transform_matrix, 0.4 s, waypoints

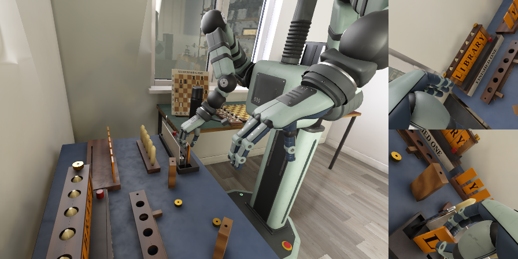R 411 -47 99, 3 -4 -100, 100 3 3, 17, tips 13 24 104, 19 54 105, 6 54 105, -9 34 55. L 474 357 309, 1 0 -100, -97 26 -1, 81, tips 13 10 103, 18 -89 104, 3 -89 105, -11 -90 102. Base. Camera 698 545 463, -42 -81 -41, -90 42 10
right matrix: -0.029 0.999 0.028 0.411 0.999 0.030 -0.036 -0.047 -0.036 0.027 -0.999 0.099; gripper: 0.017; thumb: 0.013 0.024 0.104; index: 0.019 0.054 0.105; middle: 0.006 0.054 0.105; ring: -0.009 0.034 0.055
left matrix: -0.255 -0.967 0.008 0.474 -0.967 0.255 -0.002 0.357 0.000 -0.008 -1.000 0.309; gripper: 0.081; thumb: 0.013 0.010 0.103; index: 0.018 -0.089 0.104; middle: 0.003 -0.089 0.105; ring: -0.011 -0.090 0.102
base: 0.000 0.000 0.000

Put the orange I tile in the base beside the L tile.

right matrix: -0.029 0.999 0.028 0.438 0.999 0.030 -0.035 -0.060 -0.036 0.027 -0.999 0.130; ring: -0.009 0.034 0.056
left matrix: -0.255 -0.967 0.007 0.474 -0.967 0.255 -0.002 0.357 0.000 -0.007 -1.000 0.309
